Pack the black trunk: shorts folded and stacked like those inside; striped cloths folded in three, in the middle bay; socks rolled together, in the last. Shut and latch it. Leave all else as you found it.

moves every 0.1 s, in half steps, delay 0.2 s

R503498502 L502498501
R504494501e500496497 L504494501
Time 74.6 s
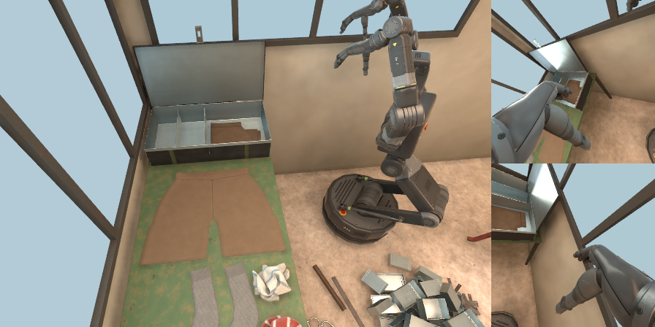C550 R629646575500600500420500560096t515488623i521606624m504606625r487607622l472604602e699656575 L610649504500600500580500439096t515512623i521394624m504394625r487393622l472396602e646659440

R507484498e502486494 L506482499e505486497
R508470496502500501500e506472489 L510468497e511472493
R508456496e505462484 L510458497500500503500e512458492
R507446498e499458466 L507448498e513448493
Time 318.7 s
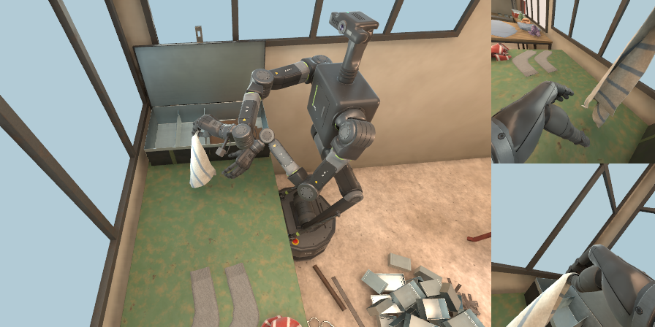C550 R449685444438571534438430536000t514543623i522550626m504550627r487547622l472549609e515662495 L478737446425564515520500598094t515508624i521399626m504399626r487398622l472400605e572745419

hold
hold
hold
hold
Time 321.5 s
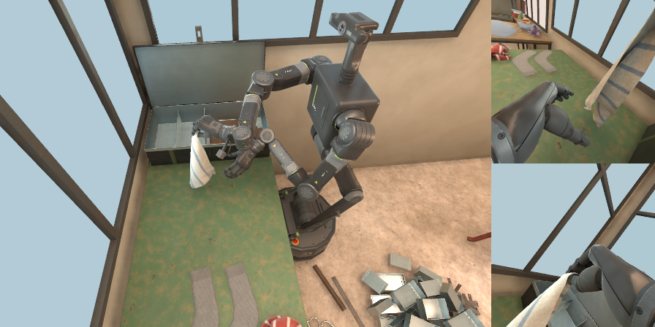C550 R449685443437569535440428534000t514543623i522550626m504550627r487547622l472549609e516664494 L478737446425564515520500598094t515508624i521399626m504399626r487398622l472400605e572746419

hold
L494502501500496500500r500501500l500501501
L486506499502492501500t500494500i500506500m500506500r500506500l500506503
L474510497500486503500t500489500i500511500m500511500r500511500l500510504
L468512495499482504500t500490500i500510500m500511500r500511500l500509503
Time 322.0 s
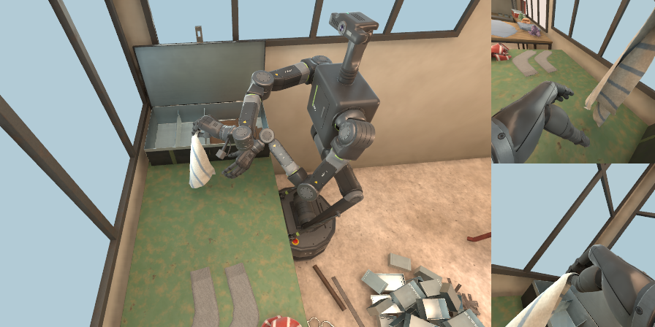C550 R449685443437569535440428534000t514543623i522550626m504550627r487547622l472549609e516664494 L478738445425564514519500598094t515508624i521399626m504399626r487398622l473400605e571746420

L464514494499480504500t500490500i500509500m500510500r500510500l500506502
L464514494499480504500t500496500i500501500m500501500r500505500e471484520
L464516494499482504500t500483499i499508499m500504499r500504500l500502500e464478510
L464516494499482504500t500499500i500502500m500503500e458476502
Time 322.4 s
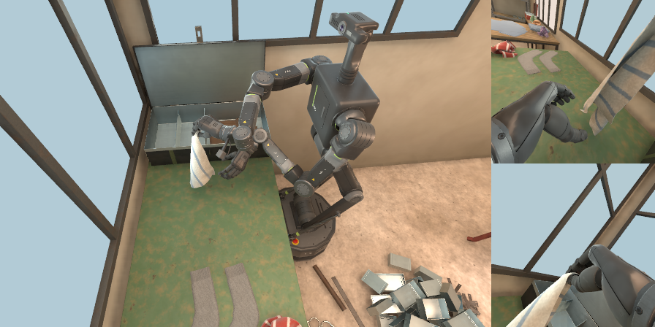C550 R449685443437569535439428534000t514543623i522550626m504550627r487547622l472549609e516664494 L471740444422562505507500600069t515495625i521412626m504412626r487411622l473411609e568744424

L464516494500480503500t500498500i500501500m500502500e453474501
L464514494502480504500t500505500i500499500m500501500e452472503
L470510496500484503500e460476502
L480508497500490503500e472482503
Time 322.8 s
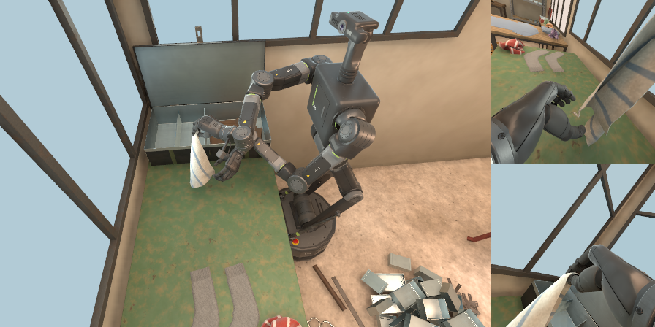C550 R449686443437569535440428534000t514543623i522550626m504550627r487547622l472549609e516663494 L463744442420560494493501600058t515488625i521415626m504415625r487415622l473413609e559740426

L492502501499494502500e486490502
L499498502500498500500
hold
hold
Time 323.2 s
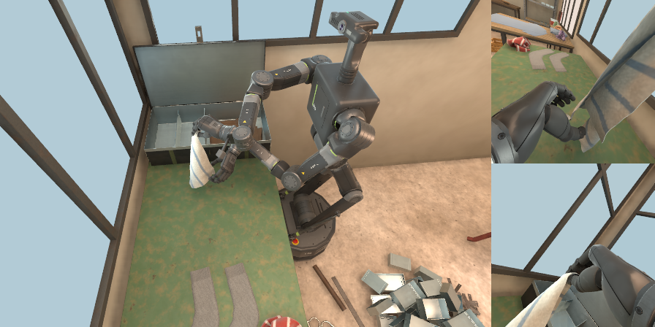C550 R449685443437569535439428534000t514543623i522550626m504550627r487547622l472549609e516663494 L458746441420558488485500599060t515490625i521416625m504415625r487415622l473413609e553736426

hold
hold
hold
hold
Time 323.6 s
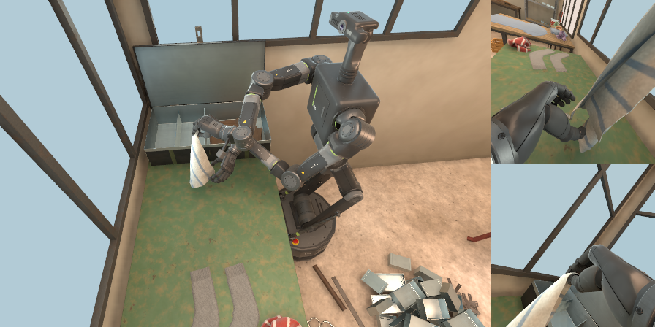C550 R449685444437569535440428534000t514543623i522550626m504550627r487547622l472549609e516663494 L458746441420559488485500599060t515490625i521416625m504415625r487415622l473413609e553736426

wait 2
Lt500496500i500505500m500505500r500505500l500506500
hold
Lt500496500i500505500m500505500r500505500l500505500
Lt500496500i500505500m500505500r500505500l500506500
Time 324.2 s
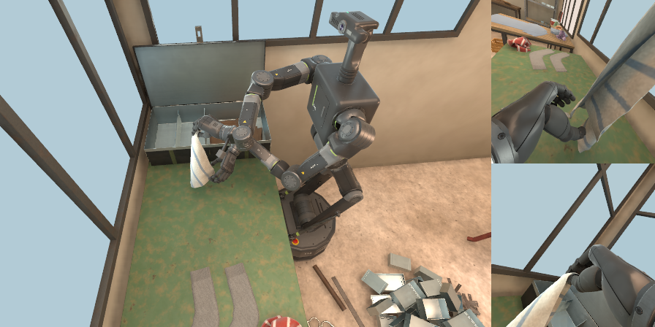C550 R449685443437569535440428534000t514543623i522550626m504550627r487547622l472549609e516663494 L458746441420559488485500599058t515490625i521417626m504417625r487416622l473415609e553736426

Lt500496500i500505500m500505500r500505500l500506500
Lt500496500i500505500m500505500r500505500l500505500
Lt500496500i500505500m500505500r500506500l500505500
Lt500496500i500506500m500505500r500506500l500505500
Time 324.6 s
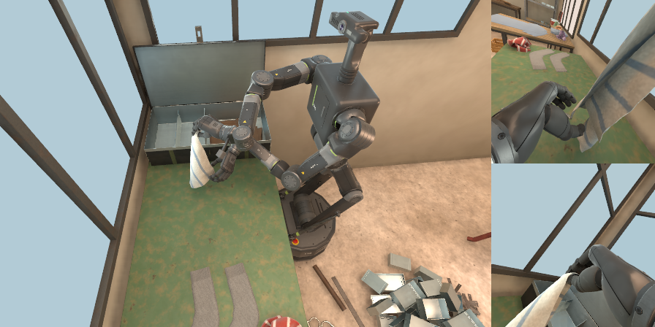C550 R449685443437569535439428534000t514543623i522550626m504550627r487547622l472549609e516663494 L458746441420559488485500599046t515484625i521424626m504424625r487423622l473424609e553736426

Lt500495500i500506500m500505500r500506500l500505500
Lt500495500i500506500m500505500r500506500l500505500
Lt500495500i500506500m500505500r500506500l500505500
Lt500495500i500506500m500505500r500506500l500505500
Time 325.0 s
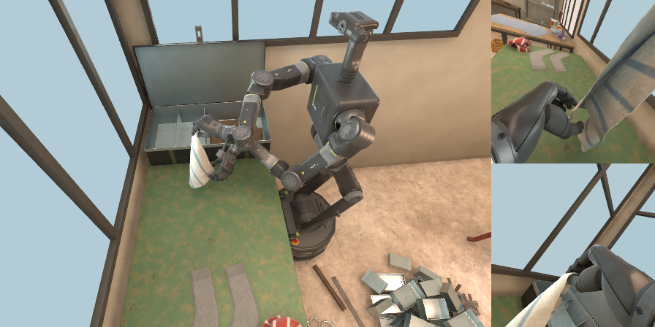C550 R449685443437569535439428534000t514543623i522550626m504550627r487547622l472549609e516663494 L458746441420559488485500599034t515479625i521431626m504430625r487431622l473430609e553736426

Lt500494500i500506500m500505500r500506500l500505500
Lt500494500i500506500m500505500r500506500l500504500
Lt499494500i500506500m500505500r500506500l500504500
Lt499494500i500506500m500505500r500506500l500504500
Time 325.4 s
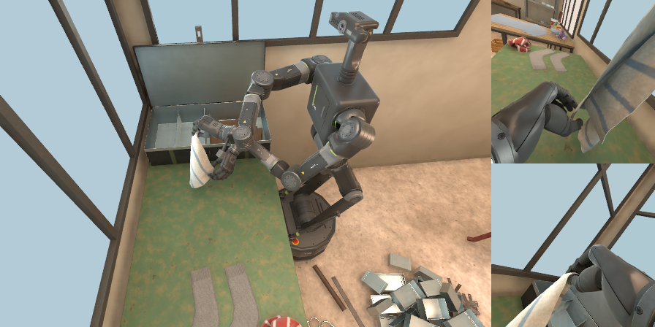C550 R449685443437569535439428534000t514543623i522550626m504550627r487547622l472549609e516663494 L458746441420559488485500599021t516473625i521439626m504437625r487439622l473436609e553736426

Lt500494500i500506500m500505500r500506500l500504500
Lt500494499i500507499m500505500r500506500l500504500
Lt500494500i500507499m500505500r500506499l500504500
Lt500495500i500505499m500505500r500505499l500505500
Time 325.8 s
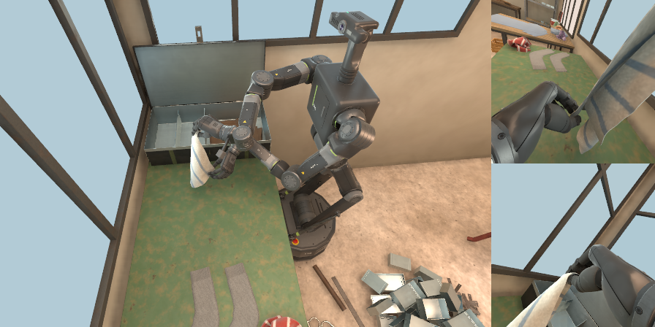C550 R449685443437569535440428534000t514543623i522550626m504550627r487547622l472549609e516663494 L458746441420559488485500599006t515466625i521446626m504443625r487446622l473441609e553736426

Lt500495500m500505500l500505500
Lt500492499m500505500l500505500
Lt500492499m500504500l500504500
Lt501489497i499506498m500503499
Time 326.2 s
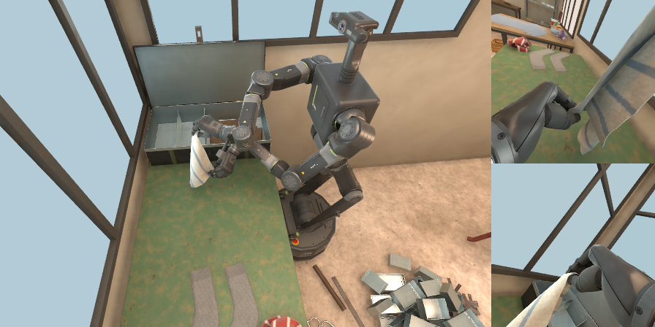C550 R449685443437569535440428534000t514543623i522550626m504550627r487547622l472549609e516663494 L458746441420559488485500599000t515462625i521450626m504449626r487453621l473447609e553736426

Lt503474489i498515494m501507496
Lt505461479i497522489m501511493
Lt506458476i499524488m501512493
hold
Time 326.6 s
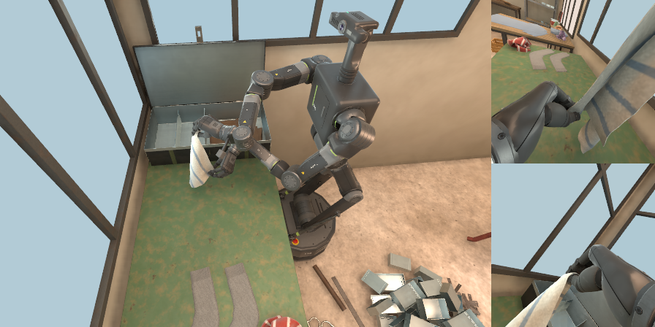C550 R449685443437569535440428534000t514543623i522550626m504550627r487547622l472549609e516663494 L458746441420559488485500599000t514460626i519449626m504451626r487453621l473451609e553736426

Lt506461477
hold
hold
hold
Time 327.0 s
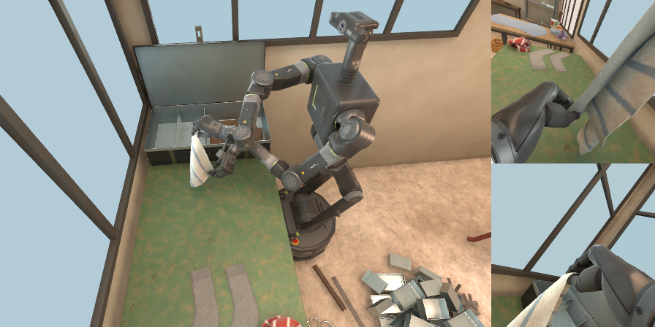C550 R449685443437569535440428534000t514543623i522550626m504550627r487547622l472549609e516663494 L458746441420559488485500599000t515458625i521450626m502452625r487453621l473451609e553736426

R505500504498496499500 L504494488497506500500
R508502506497492498500e486512524 L510492472496514499500
R514502508494488498500e479520537 L515490453494524495500
R518504509494484498500 L519488441491530493500
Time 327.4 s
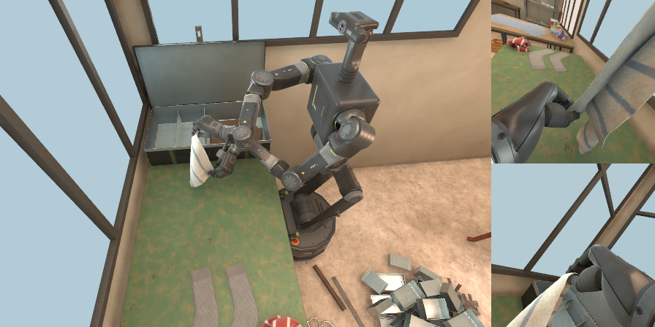C550 R449686444437570535439428533000t514543623i522550626m504550627r487547622l472549609e515663495 L458746440420559488486501599000t515458625i521450626m502452625r487453621l473451609e554736425

R521504509494482498500 L521482435489532494500
R521508509494482498500 L523482439489532494500e540496402
R523508510492482497500 L523480442489534494500e540486399
R523508510492482497500 L522480443488534493500e540480402
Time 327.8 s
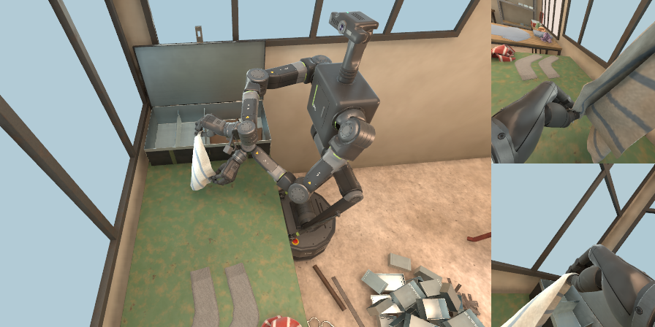C550 R452687444435572525434431530000t514543623i522550626m504550627r487547622l472549609e511666503 L462744429421562500505506600000t514457625i521450626m502452625r487453621l473451609e560738409

R523510510494482495500 L522480446488532493500e542474406
R524510511495482496500 L524478450489532494500e541468407
R524508511494482498500 L525476453489534494500
R526510513492482497500 L525476456489534494500
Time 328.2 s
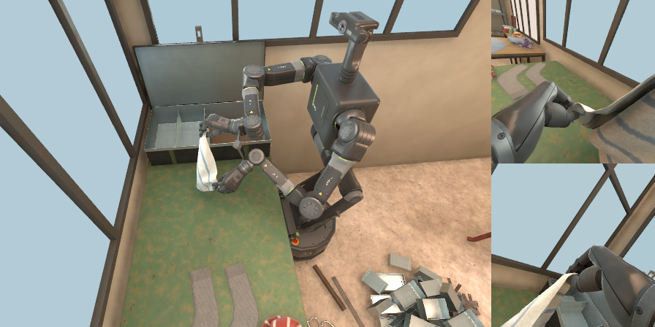C550 R456689445435575513429434524000t514544623i522550626m504550627r487547622l472549609e508667512 L466741417426566513529513595000t514457624i521450626m502452625r487453621l473451609e568735389

R526510513492482497500 L524472460489534494500
R526512513494482495500 L523474465489532494500
R527512511494482495500 L523474467489532494500
R527512511494480495500 L524472470488534493500
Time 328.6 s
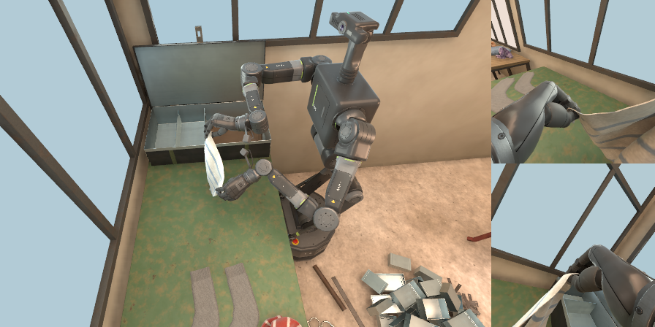C550 R461692447435576501425436517000t514544623i522550625m504550627r487547622l472549609e505669521 L471736408434571525551518584000t514457624i521450626m502452625r487453621l473451609e577726371

R528512512495480493500e496504540 L526470474485532496500t506462478
R528512512496480489500 L526468477484530498500
R530512511496482486500 L528470481481530498500
R531516512497482485500 L529466480480530499500
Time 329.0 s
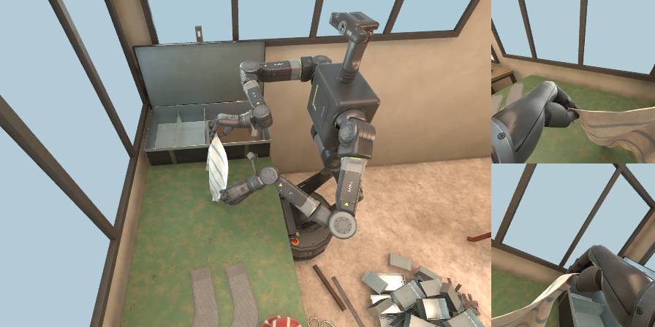C550 R466695448439579490421440509000t514544623i522550625m504550627r487547622l472549609e504671530 L476731402443576532569523568000t514457624i521450626m502452625r487453621l473451609e584713358

R531516512497480488500 L531464481483530499500
R533516513497480488500 L531462481483532499500
R536516513496480486500 L531462484481532498500
R537518511497482485500e503508535 L531460486481530498500
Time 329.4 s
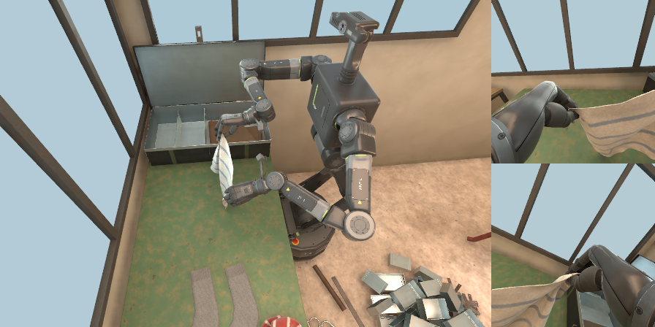C550 R473698450449584480415448500000t514544623i522550625m504550627r487547622l472549609e504673537 L482725398451581534582529549000t514457624i521450626m502452625r487453621l473451609e591698350

R537518514497482485500e504508537 L532458489480530499500
R538520513497480485500e505508535 L533456493482530501500
R538520513496480486500 L535456495483530499500
R538520513497480488500 L535456497483530499500
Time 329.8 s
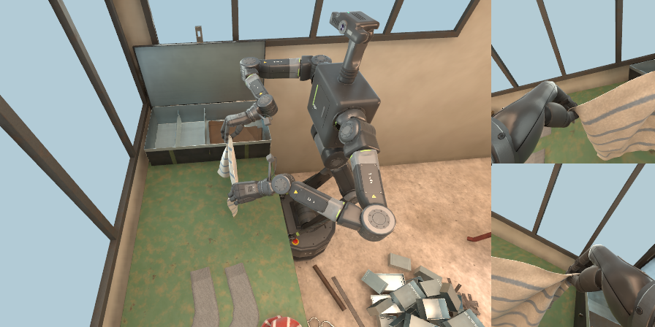C550 R480702451460588473411456489000t514544623i522549625m504550627r487547622l472549609e505675545 L488718394459586532591533526000t514456624i521450626m502452625r487453621l473451609e598682345

R533514511497484490500 L528464500486526499500
R524512509499488492500 L522472502488518498500
R513508506499494494500 L512484502494510498500
R505502504
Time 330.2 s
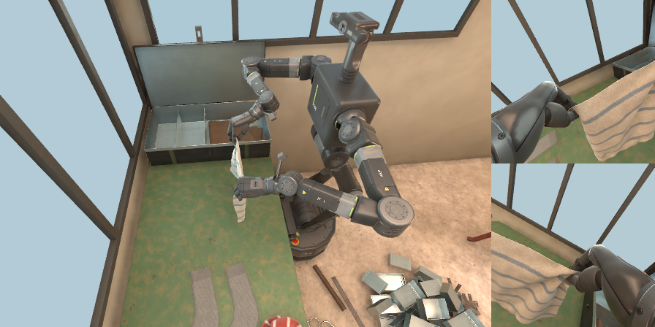C550 R488707453472590466409464478000t514544623i522549625m504550627r487547622l472549609e506678553 L495710393466589529594535503000t514456624i521450626m502452625r487453621l473451609e604671344

hold
hold
hold
hold
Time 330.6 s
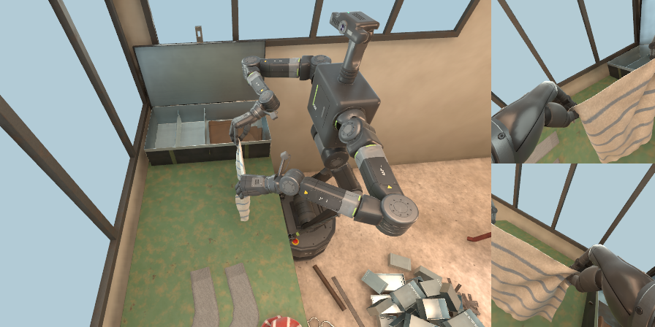C550 R490708453475590465409466476000t514544623i522549625m504550627r487547622l472549609e507679554 L496708393468590528594534498000t513456624i521450626m502452625r487453621l473451609e605669344

hold
L501498506
hold
hold
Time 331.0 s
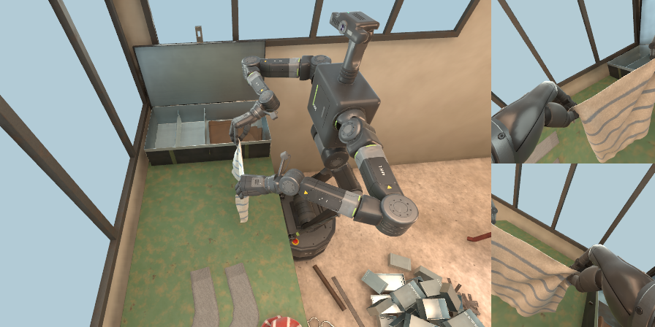C550 R490708453475590465409466476000t514544623i522549625m504550627r487547622l472549609e507679554 L496708393468590528594534498000t513456624i521450626m502452625r487453621l473451609e605669344

hold
hold
hold
hold
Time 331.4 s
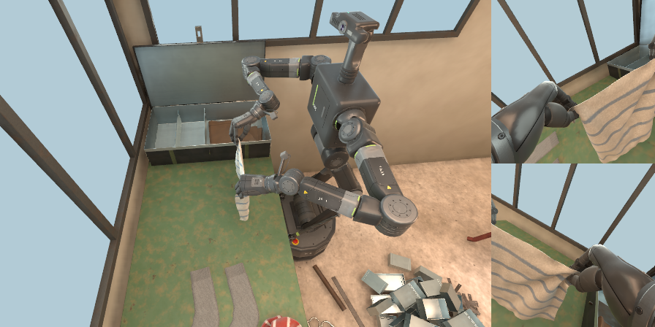C550 R490708453475590465409466476000t514544623i522549625m504550627r487547622l472549609e507679554 L496708393468590528594534498000t513456624i521450626m502452625r487453621l473451609e604670343

hold
hold
hold
hold
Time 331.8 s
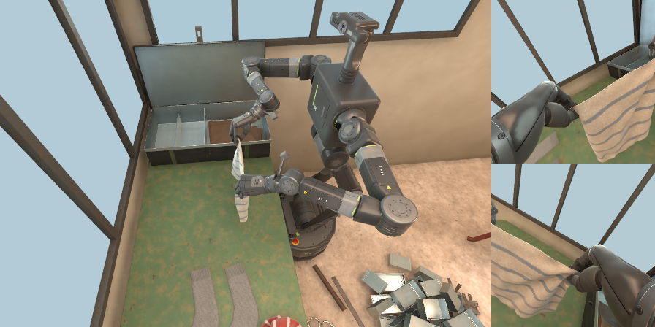C550 R490708453475590465409466476000t514544623i522549625m504550627r487547622l472549609e507679554 L496708393468590528594534498000t513456624i521450626m502452625r487453621l473451609e604670343

hold
hold
hold
hold
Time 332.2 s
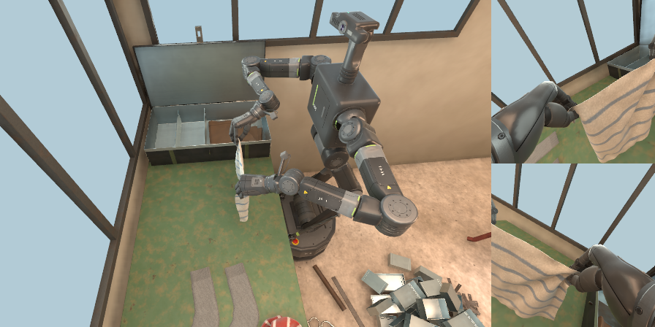C550 R490708453475590465409466476000t514544623i522549625m504550627r487547622l472549609e507679554 L496708393468590528594534498000t513456624i521450626m502452625r487453621l473451609e604670343

hold
hold
hold
hold
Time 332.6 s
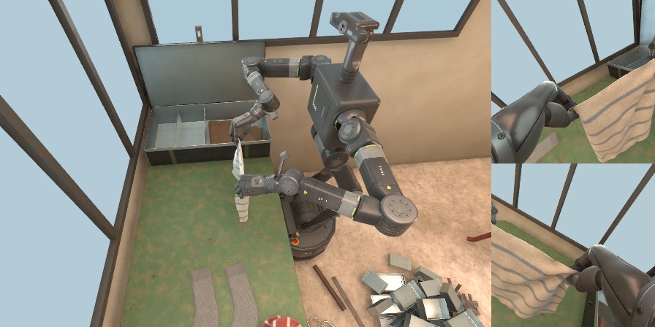C550 R490708453475590465409466476000t514544623i522549625m504550627r487547622l472549609e507679554 L496708393468590528594534498000t513456624i521450626m502452625r487453621l473451609e604670343

hold
hold
hold
hold
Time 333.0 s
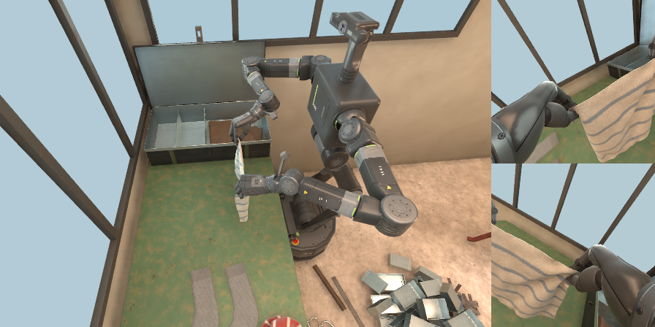C550 R490708453475590465409466476000t514544623i522549625m504550627r487547622l472549609e507679554 L496708393468590528594534498000t513456624i521450626m502452625r487453621l473451609e604670343

hold
hold
hold
hold
hold
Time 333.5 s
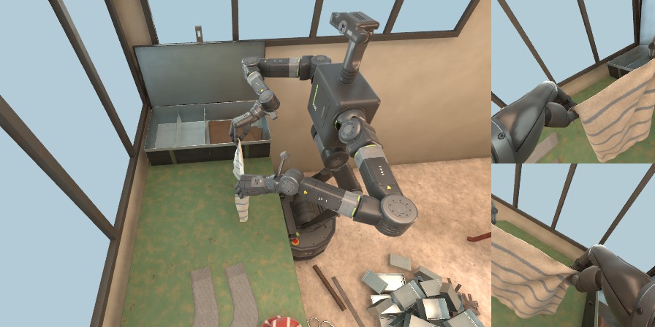C550 R490708453475590465409466476000t514544623i522549625m504550627r487547622l472549609e507679554 L496708393468590528594534498000t513456624i521450626m502452625r487453621l473451609e604670343

hold
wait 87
R503508502502504497500 L505508504497496498500
R506522502507510495500 L508522503492490494500
R507538501513518490500 L506538505489482488500
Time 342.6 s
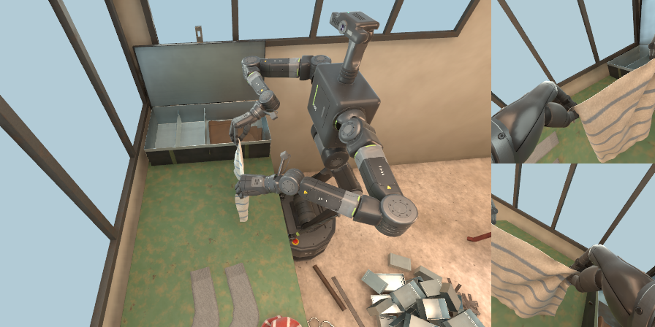C550 R490708453475590465409466476000t514544623i522549625m504550627r487547622l472549609e507679554 L496708393468590528594534498000t514456624i521450626m502452625r487453621l473451609e604670343

R506546499517522488500e493508448 L503544505487478484500
R500550500514520488500e496510453 L499548504487480484500
R492550501512514492500e499514469 L492548501489486488500
R482548501510506490500e501516483 L480548499490494490500
